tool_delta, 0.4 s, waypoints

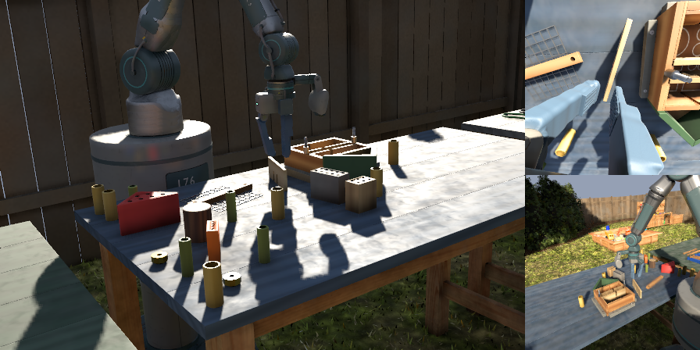R 33 339 1381, 0 100 -1, 97 0 25, 22. Base. Camera 1191, -1 28 96, 100 5 0

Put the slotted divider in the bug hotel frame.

R506499514 B500500500
